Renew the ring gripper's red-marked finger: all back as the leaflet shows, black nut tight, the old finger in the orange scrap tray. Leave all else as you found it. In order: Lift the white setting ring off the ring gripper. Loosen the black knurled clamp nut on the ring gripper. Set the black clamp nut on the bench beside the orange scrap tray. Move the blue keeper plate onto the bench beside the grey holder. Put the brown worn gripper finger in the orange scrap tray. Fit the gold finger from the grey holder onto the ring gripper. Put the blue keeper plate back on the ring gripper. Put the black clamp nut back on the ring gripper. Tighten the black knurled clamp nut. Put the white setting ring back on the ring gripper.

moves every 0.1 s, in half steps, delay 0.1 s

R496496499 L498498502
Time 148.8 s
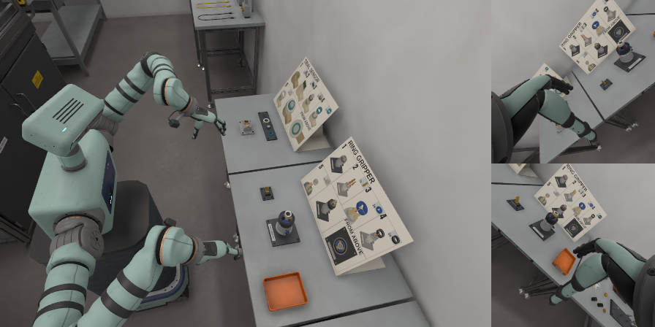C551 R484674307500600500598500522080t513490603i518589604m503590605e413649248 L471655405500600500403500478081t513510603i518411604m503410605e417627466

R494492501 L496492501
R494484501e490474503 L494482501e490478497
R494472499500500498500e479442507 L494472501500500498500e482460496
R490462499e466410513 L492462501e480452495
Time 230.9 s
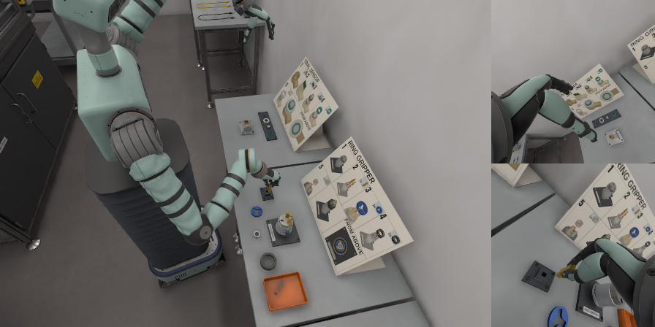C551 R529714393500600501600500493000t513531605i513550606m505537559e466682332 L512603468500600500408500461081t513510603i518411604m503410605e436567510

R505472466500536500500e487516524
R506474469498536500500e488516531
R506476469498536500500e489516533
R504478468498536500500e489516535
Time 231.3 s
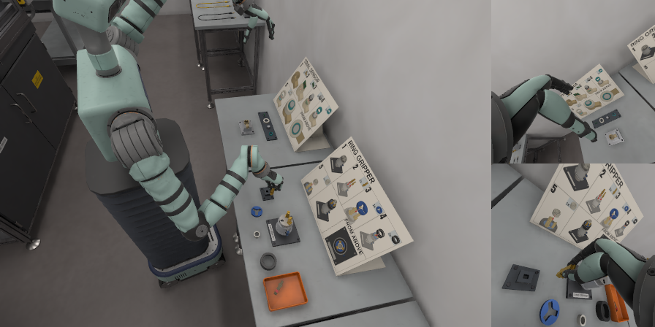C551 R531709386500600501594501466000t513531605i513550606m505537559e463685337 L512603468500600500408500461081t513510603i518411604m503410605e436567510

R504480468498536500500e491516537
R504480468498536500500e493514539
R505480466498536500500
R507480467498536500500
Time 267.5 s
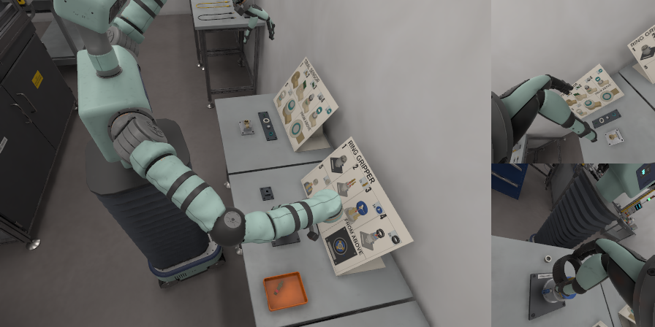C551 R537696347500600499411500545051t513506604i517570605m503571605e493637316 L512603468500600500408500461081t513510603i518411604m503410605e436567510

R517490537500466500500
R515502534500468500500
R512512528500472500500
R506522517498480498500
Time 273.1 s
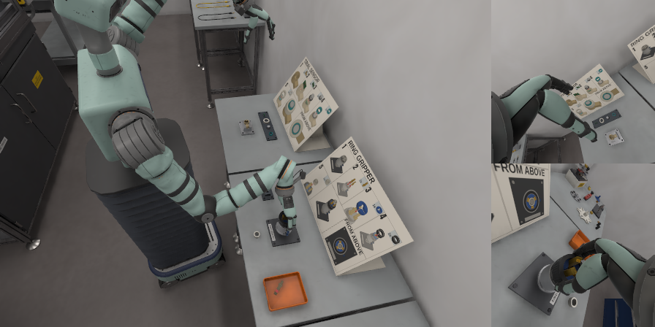C551 R542711356500600503517503402051t514507605i518570605m504571605e470685351 L512603468500600500408500461081t513510603i518411604m503410605e436567510

R496496501t499508500i500494500m500497500
R496496501500496502500t500501500i500501500m499500500e499502506
R496496501500494500500t500499500m500501500e497504504
R495496503500492500500t500499500i500502500m500502500e496502499
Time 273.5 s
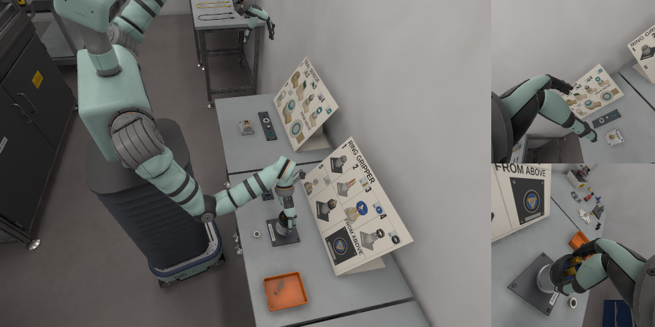C551 R542711356500600502519502402053t514505605i518571605m504572605e469686351 L512603468500600500408500461081t513510603i518411604m503410605e436567510

R496496501500476500500t499498500i500502500m500502500e491502481
R498496502500450498500t499497500i500503500m500503500
R498496500500424498500t499494500i500508500m500507500
R496496499500404498500t499495500
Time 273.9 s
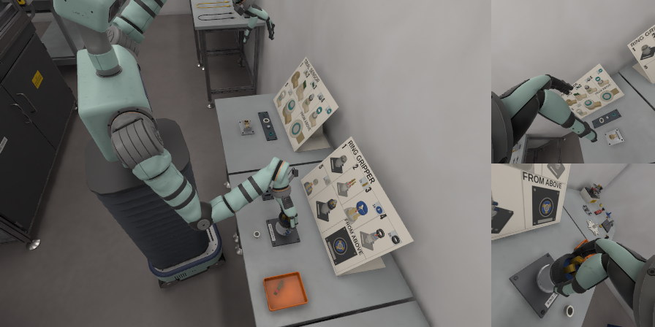C551 R542711356500600502553501415061t513502605i518575605m504575605e466684337 L512603469500600500408500461081t513510603i518411604m503410605e436567510

R494498501500394498500i500504500
R494498501502392498500
R496496501502392498500
R496494501502390498500
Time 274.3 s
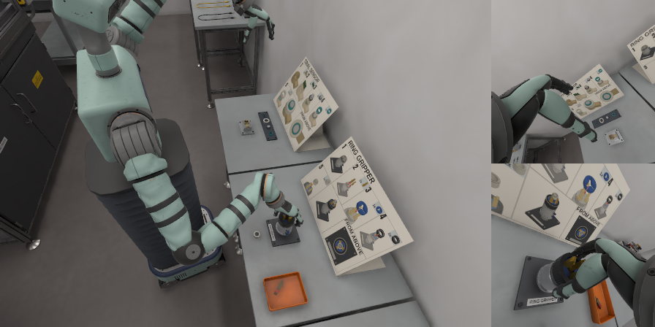C551 R541711356500600501598500481068t513498605i518579605m504580605e464666309 L512603468500600500408500461081t513510603i518411604m503410605e436567510

R494496501502390500500
R494496501502394498500
R496494499504398499500
R499494496504404499500e535440493
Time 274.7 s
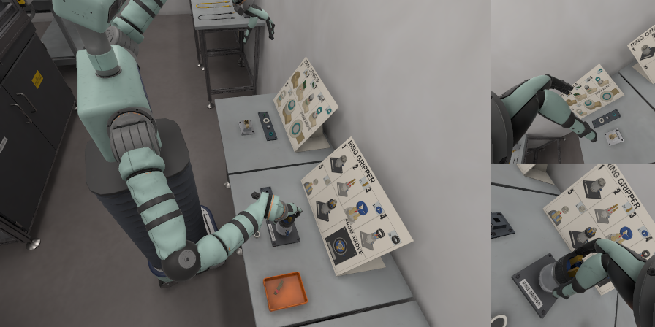C551 R540712357499600501581500559068t513498605i518579605m504580605e468646298 L512603468500600500408500461081t513510603i518411604m503410605e436567510

R503492492502408498500
R501492496502400498500
R498492502502392498500
R497494504502390498500
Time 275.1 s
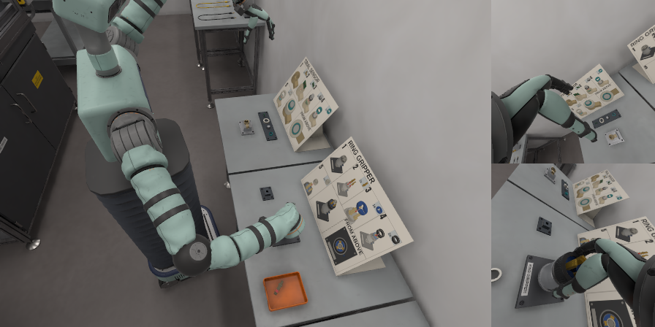C551 R540711355500600501518499598068t513498605i518579605m504580605e475648303 L512603468500600500408500461081t513510603i518411604m503410605e436567510

R500494502502390498500
R500494502500392498500
R498494502498392500500
R498494502498390500500
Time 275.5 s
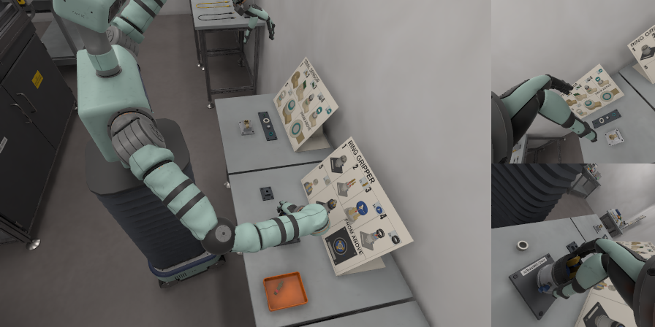C551 R540711355500600503440498580068t513498605i518579605m504580605e489650318 L513603468500600500408500461081t513510603i518411604m503410605e436567510

R500494502498394498500
R500494500498406498500
R500494500498426498500
R498494502496458499500
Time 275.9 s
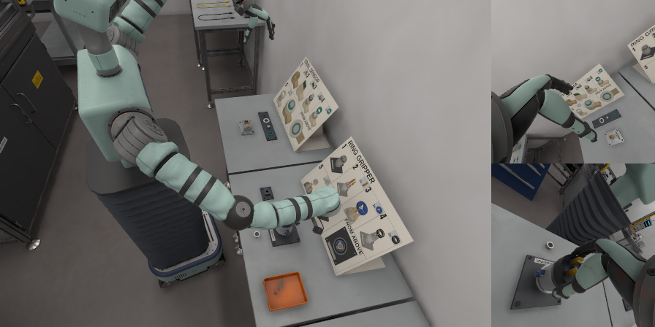C551 R541711355500600504402499522068t513498605i518579605m504580605e498649330 L512603468500600500408500461081t513510603i518411604m503410605e436567510

hold
hold
R498496500t500499500m500499501
R498496502500504500500t500504500i500496500m500495501
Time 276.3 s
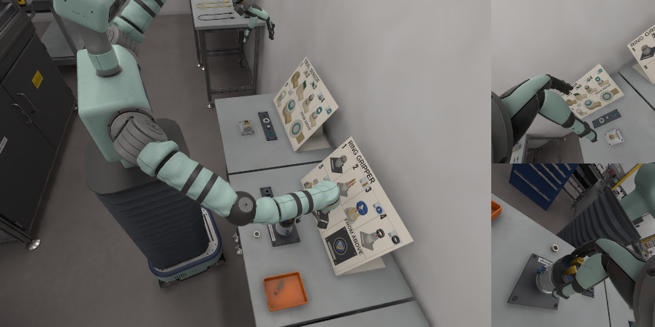C551 R541711355500600502401499516069t513498605i518579605m504580605e498649332 L512603468500600500408500461081t513510603i518411604m503410605e436567510

R498496502500506500500m500495500
R498496502500506500500i500496500m500495500
R496496501500506500500t500503500i500496500m500495500
R496496501500508498500t500503500i500496500m500495500
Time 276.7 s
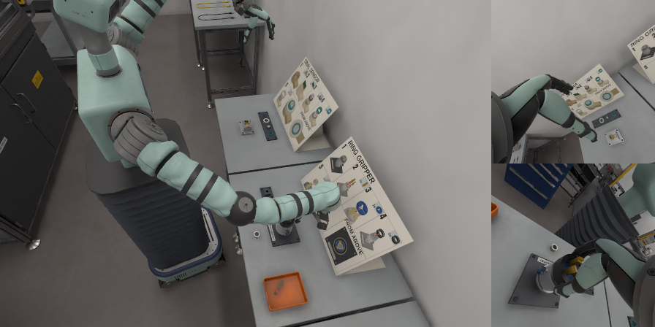C551 R541711355500600502402499520059t513503605i518575605m504574605e498649331 L512603468500600500408500461081t513510603i518411604m503410605e436567510

R496496499500508498500t500503500i500496500m500495500
R496496499500506500500t500503500i500496500m499498500
R498496502500506500500t500503500i500495500m499500500
R498496502500506500500t500498500
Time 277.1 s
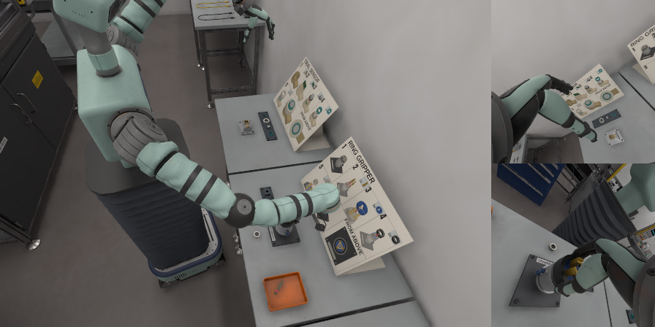C551 R541711355500600502403500526054t513505605i518571605m503572606e498649330 L512603468500600500408500461081t513510603i518411604m503410605e436567510

R498496502500510500500t500502500i500498500m500498499
R498496502500532500500t501508500i499495500m500495499
R496496501500558502500t501515499i499491499m500494499e486496470
R496498501502582502500i499490499m500494499
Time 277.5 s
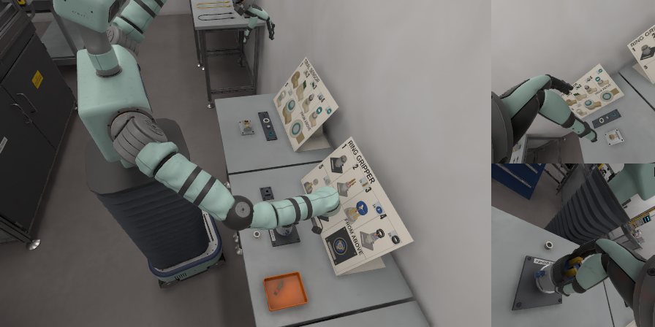C551 R540711355500600502413499549052t513506605i518570606m503571605e496649326 L512603468500600500408500461081t513510603i518411604m503410605e436567510

R496498501502600502500t500515499i499489499m501493499
R496496501500608502500
R498496502500608502500
R498496502502608500500t501514499
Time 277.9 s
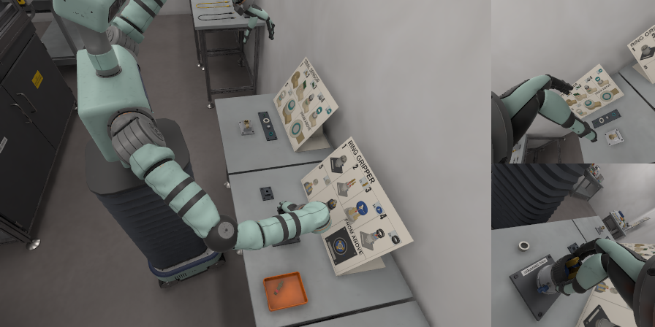C551 R540711356499600501473499596051t512507605i518570605m504571605e484649311 L512603468500600500408500461081t513510603i518411604m503410605e436567510

R498496500502610500500
R500498500502610500500
R500498498500608500500
R496498499502598500500
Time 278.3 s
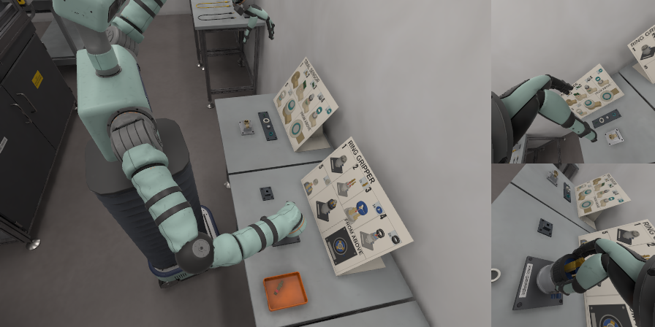C551 R540711356499600500553500585051t514507605i518570605m504571605e473642299 L512603469500600500408500461081t513510603i518411604m503410605e436567510

R495498503504586501500e472510486
R496498501502588502500e457570502
R498498500500600500500
R498496498500608500500
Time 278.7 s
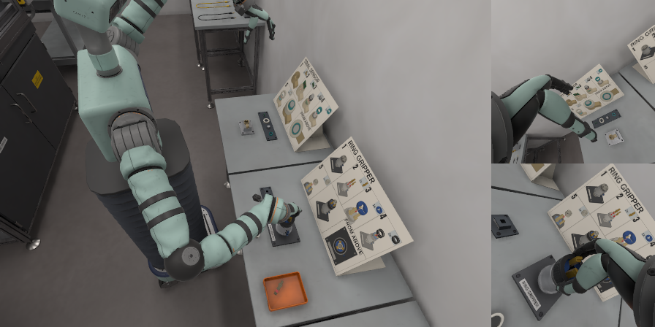C551 R541711357499600503598501520051t513507605i518570605m504572605e466651299 L513603468500600500408500461081t513510603i518411604m503410605e436567510

R498496498498610500500
R498498498498610502500
R498496500498610502500
R498496498498610502500
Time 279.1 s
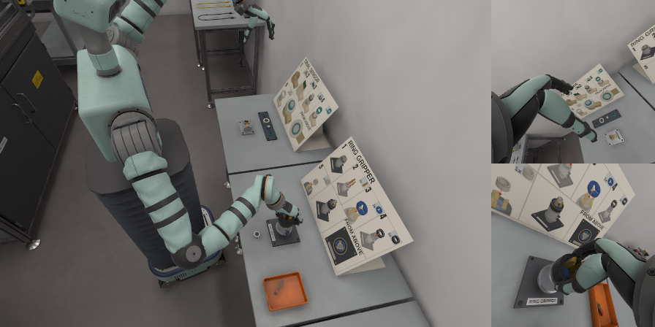C551 R541711356500600504586502449051t514507605i518570606m504571605e466671315 L512603468500600500408500461081t513510603i518411604m503410605e436567510

R498496498498610502500
R496494499498600502500
R496494499497582504500e506544658
R494496501497558504500
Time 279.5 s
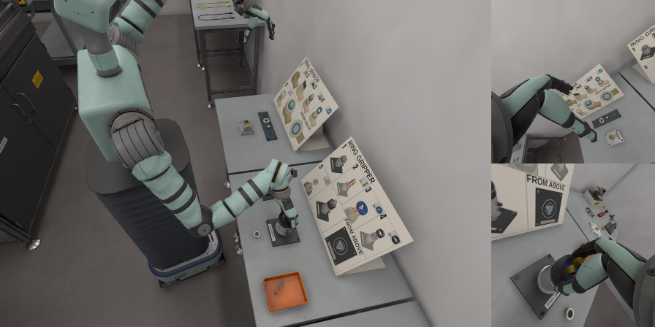C551 R542711355501600504529503404051t513505605i518568605m504569605e468685347 L513603468500600500408500461081t513510603i518411604m503410605e436567510

R492496503498528502500
R494496503
hold
Rt498515499i500490499m499494500
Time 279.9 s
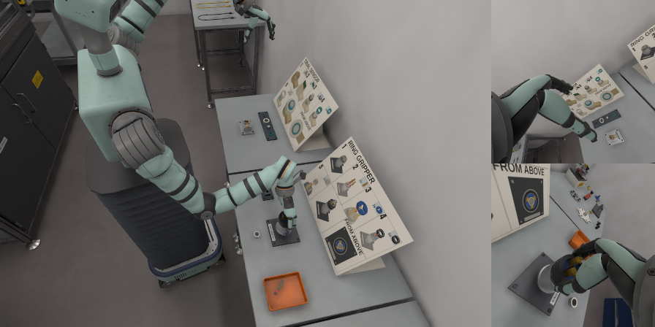C551 R542711356500600503517503401051t514506605i518569605m504570605e469686354 L513603468500600500408500461081t513510603i518411604m503410605e436567510

R494496503500498500500t499509500i500495500m500497500e499502508
R495496503500496500500t500501500i500499500m500499500e497502506
R496496501500494500500t500499500i499501500m501501500e498502502
R496496501500492500500t499498500i499501500m500501500e496502499
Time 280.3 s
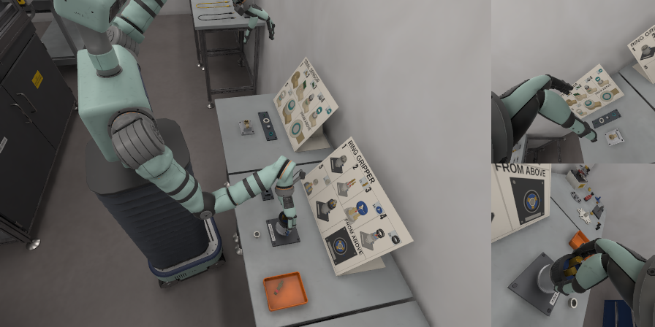C551 R542711356500600502519502402053t515505605i519571606m504571605e468687355 L512603468500600500408500461081t513510603i518411604m503410605e436567510

R496496501500480500500t499498500i500502500m500502500e493502477
R498496502500454498500t499497500i500502500m500503500
R498496502500426498500t499494500i500509500m500508500
R496498501500406498500t499496500i500508500e486456351
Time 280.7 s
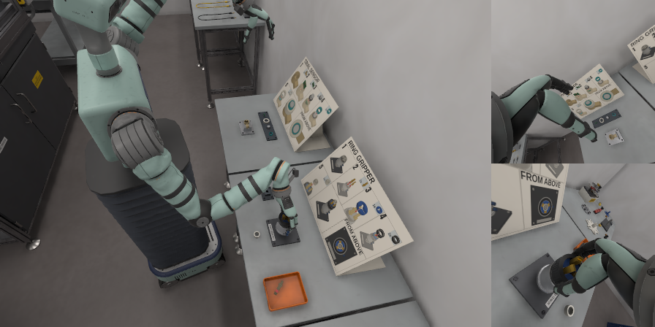C551 R542711356501600502551501414060t513502605i518574606m504575605e465685340 L512603469500600500408500461081t513510603i518411604m503410605e436567510

R494498501500394498500i500506500m500505500
R494498499502390500500i500501500
R494496501502392500500
R496496501502392498500
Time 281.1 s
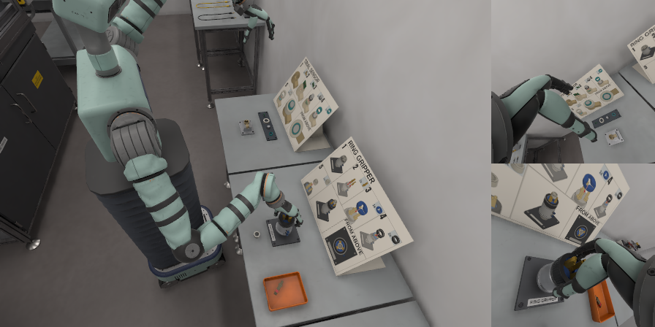C551 R541712356500600501598501478068t513499605i518580606m504580605e463669310 L512603468500600500408500461081t513510603i518411604m503410605e436567510

R496496501504390499500
R494496501504390499500
R496494499504394499500
R501492494502400498500
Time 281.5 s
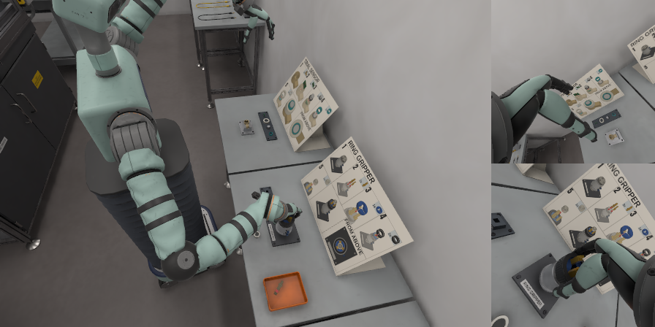C551 R540712357499600501581500558068t513499605i518580606m504580605e467648298 L512603468500600500408500461081t513510603i518411604m503410605e436567510

R503492492503404496500e529486510
R500492498503400496500e528526530
R498492502502394498500
R498494502502392498500
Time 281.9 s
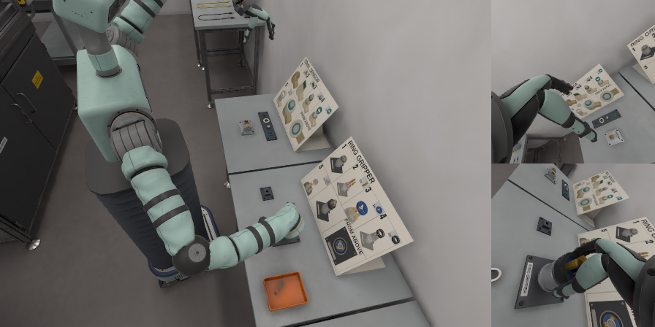C551 R540711355500600501518499598068t513499605i518580606m504580605e474649303 L512603468500600500408500461081t513510603i518411604m503410605e436567510

R498496502502392498500
R500494502500390500500
R500494502498390500500
R500494500498392498500
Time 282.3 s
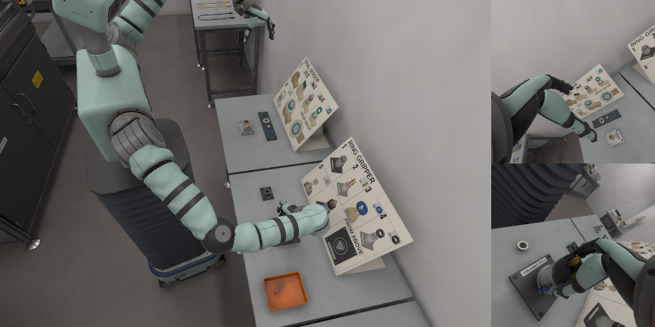C551 R540712355500600503439497579068t513499605i518580606m504580605e489651319 L513603468500600500408500461081t513510603i518411604m503410605e436567510

R500494500498394498500
R498494500496406497500
R498494500496426497500
R498494502498458498500
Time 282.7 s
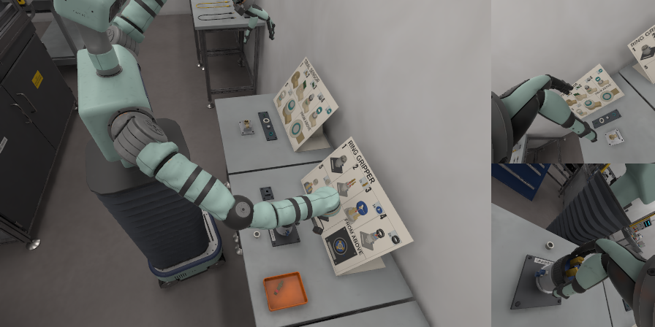C551 R541711355500600503402499522068t513499605i518580606m504580605e498650331 L512603468500600500408500461081t513510603i518411604m503410605e436567510

hold
hold
hold
R498496502498504500500t500502500i500498500m500497500
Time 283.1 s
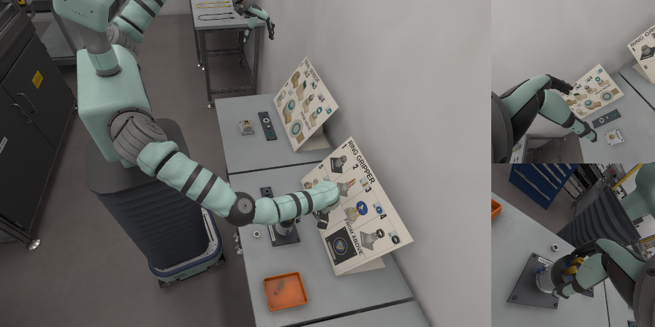C551 R541711355500600503401500516068t513499605i518580606m504580605e498649332 L512603468500600500408500461081t513510603i518411604m503410605e436567510

R498496502498506500500t500503500i500497500m500495500
R498496502500506500500t500503500i500497500
R496496501500506500500t500503500i500497500m500495500
R496496499500508500500t500503500i500497500m500495500
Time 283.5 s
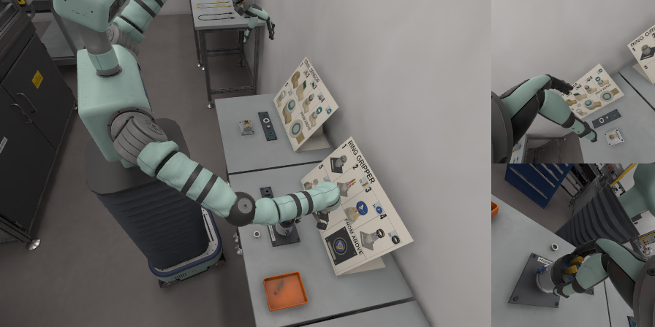C551 R541711355500600502402500520061t513502605i518577606m504575605e498649331 L512603468500600500408500461081t513510603i518411604m503410605e436567510

R496496499500508500500t500503500i500497500m500495500
R496496501500506500500t500503500i500497500m500495500
R498496502500506500500t500503500i500497500m499500500
R498496502500508500500t500498500i500497500m500501500
